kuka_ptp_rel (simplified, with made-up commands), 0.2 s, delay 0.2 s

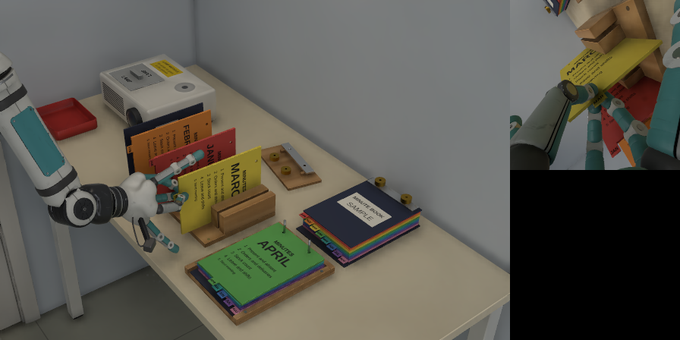R joints 52 61 96 118 57 112, 619 -414 867, 94 0 -34, 0 100 0, 1, tips 0 -7 146, 108 -35 133, 5 7 146, -6 7 147, -108 -35 134. Torso joints 708. Base. Camera -52 -1415 1756, 54 62 -57, 76 -65 1

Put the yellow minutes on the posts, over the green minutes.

PTP_REL {A1 1.12, A2 -3.49, A3 3.14, A4 -1.34, A5 0.14, A6 0.64}
GRIP(20.4)
SET_thumb({thumb_x 0.0, thumb_y 0.2, thumb_z 1.1})
SET_index({index_x -3.2, index_y 1.0, index_z 1.7})
SET_middle({middle_x -0.3, middle_y -1.2, middle_z 0.5})
SET_little({little_x 3.0, little_y 1.0, little_z 2.0})
